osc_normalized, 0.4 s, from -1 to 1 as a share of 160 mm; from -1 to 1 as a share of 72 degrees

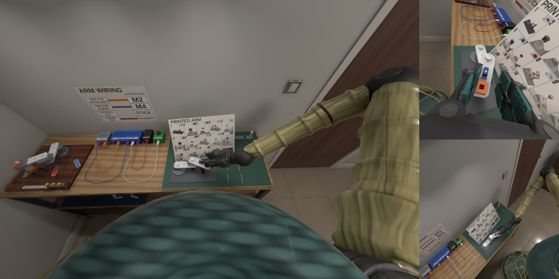R 510 40 193, 24 72 -65, 95 -33 -1, 38. Head 4 52. Camera 126 5 884, 61 4 -79, 7 -100 0

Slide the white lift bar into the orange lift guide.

[0.399, -0.391, 0.019, 0.001, 0.001, -0.181, 0.23, 0.000, 0.000]
